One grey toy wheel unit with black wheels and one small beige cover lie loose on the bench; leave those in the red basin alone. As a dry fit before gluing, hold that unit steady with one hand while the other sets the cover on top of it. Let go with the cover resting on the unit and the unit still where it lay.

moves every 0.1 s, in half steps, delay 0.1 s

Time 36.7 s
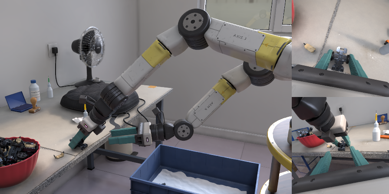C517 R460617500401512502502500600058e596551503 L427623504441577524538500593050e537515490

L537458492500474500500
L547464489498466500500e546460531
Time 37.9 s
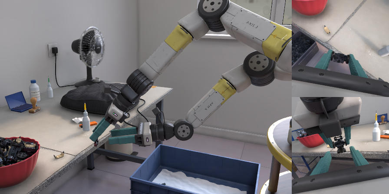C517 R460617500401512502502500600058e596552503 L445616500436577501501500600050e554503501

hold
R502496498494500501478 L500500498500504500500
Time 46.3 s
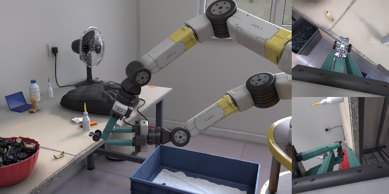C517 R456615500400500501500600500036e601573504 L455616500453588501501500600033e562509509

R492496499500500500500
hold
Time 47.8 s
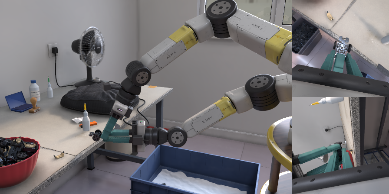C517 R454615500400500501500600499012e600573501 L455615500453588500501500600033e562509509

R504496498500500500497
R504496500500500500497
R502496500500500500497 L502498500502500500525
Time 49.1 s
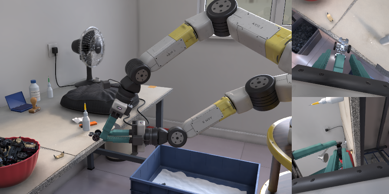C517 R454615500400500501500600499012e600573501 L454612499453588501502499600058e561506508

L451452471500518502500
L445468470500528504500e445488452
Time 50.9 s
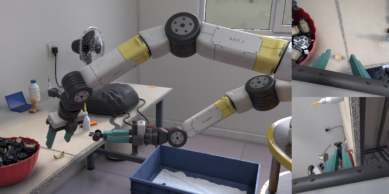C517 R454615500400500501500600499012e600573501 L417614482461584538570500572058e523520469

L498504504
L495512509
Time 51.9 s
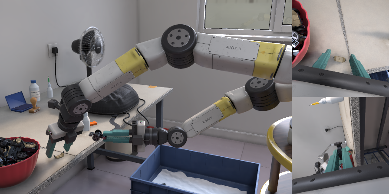C517 R454615500400500501500600499012e600573501 L415624484461584538570500572058e520528468

L504498498500500500477
hold
hold
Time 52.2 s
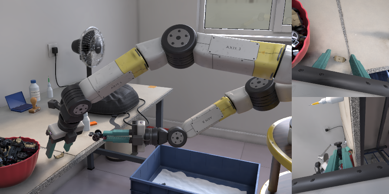C517 R454615500400500501500600499012e600573501 L415624484461584538570500572055e520528468

L502496500
hold
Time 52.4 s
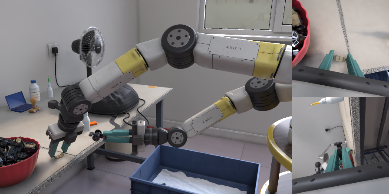C517 R454615500400500501500600499012e600573501 L415624484461584538570500572039e520528468

hold
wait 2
L504484500
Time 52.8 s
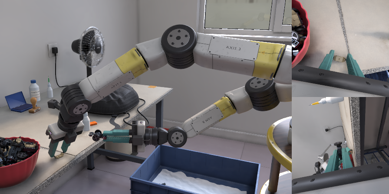C517 R454615500400500501500600499012e600573501 L415624484461584538570500572039e520528468

L506470501500498500500
L515448505500488500500e521462530
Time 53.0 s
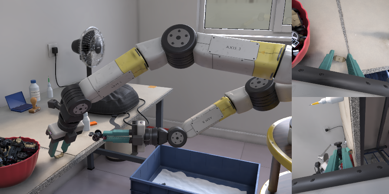C517 R454616500400500501500600499012e600573501 L415622484461584538570500572039e521526468

L525434509500474500500
L536438516500466500500
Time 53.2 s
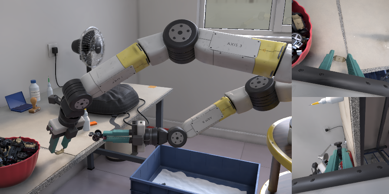C517 R454616500400500501500600499012e600573501 L417617485459584536565500576039e525518474

L540450518500464500500
L542460518498464500500
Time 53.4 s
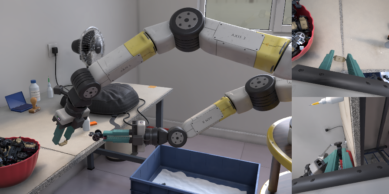C517 R454615500400500501500600499012e600573501 L421610487454583530554499584039e531511480

L544466519498462500500
L548474521500462502500
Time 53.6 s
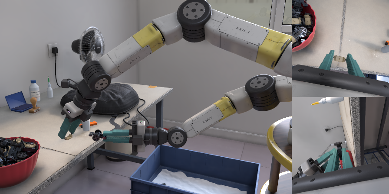C517 R454615500400500501500600499012e600573501 L425607489450584523542500591039e538506486

L553480523500462502500e563490568
L557486526500462500500
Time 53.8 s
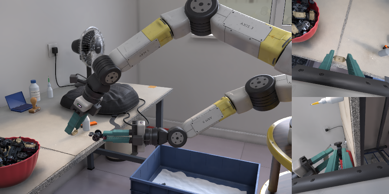C517 R454615500400500501500600499012e600573501 L430604492447583516528500596039e545504493

L559490528498464500500
L557496524498472500500
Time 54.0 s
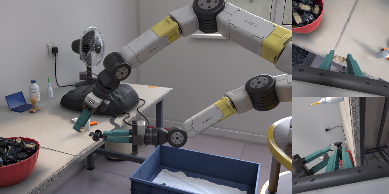C517 R454615500400500501500600499012e600573501 L436603495445583508514499599039e553504500

L551502523500480500500
L538508516500488500500
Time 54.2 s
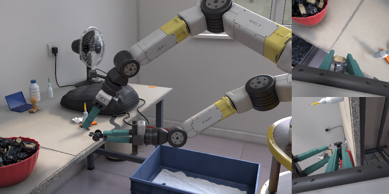C517 R454615500400500501500600499012e600573501 L442603497444583503505500600039e559504505

L523508510
L510504503
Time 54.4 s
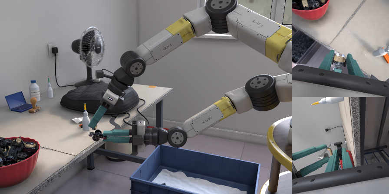C517 R454615500400500501500600499012e600573501 L446604499444583501501500600039e561505507

hold
hold
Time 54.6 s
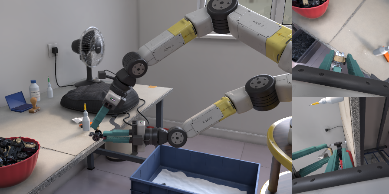C517 R454615500400500501500600499012e600573501 L446605500444583501501500600039e561505507

hold
L502502500
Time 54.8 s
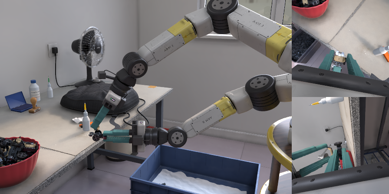C517 R454615500400500501500600499012e600573501 L446605500444583501501500600039e561505507

L502508500500500498500
L502512500
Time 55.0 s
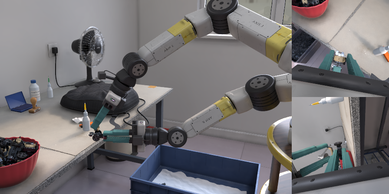C517 R454615500400500501500600499012e600573501 L446606500445584501501500600039e561506507

L502514498
L502512498
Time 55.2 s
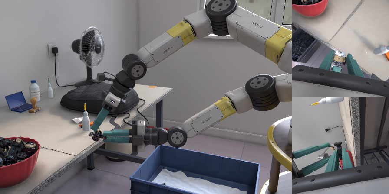C517 R454615500400500501500600499012e600573501 L446607500445584500501500600039e560507507

L502508498
L502504500
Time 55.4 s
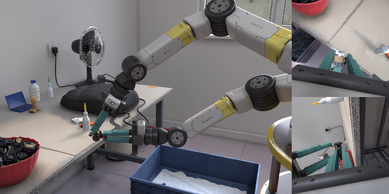C517 R454615500400500501500600499012e600573501 L446609500445584500501500600039e560507507

L502502500
hold
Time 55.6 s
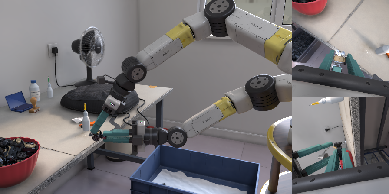C517 R454616500400500501500600499012e600573501 L446609500445584500501500600039e560508507

hold
L504498498500500500523
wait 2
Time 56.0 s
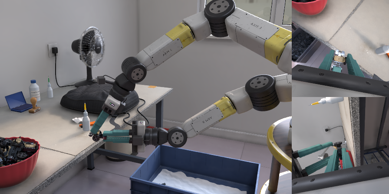C517 R454616500400500501500600499012e600573501 L446609500445584500501500600039e560508507

hold
hold
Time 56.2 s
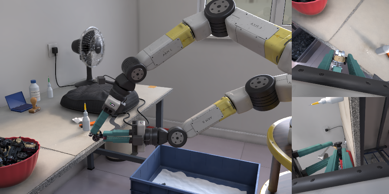C517 R454615500400500501500600499012e600573501 L446609500445584500501500600061e560508507

hold
hold
L508498499
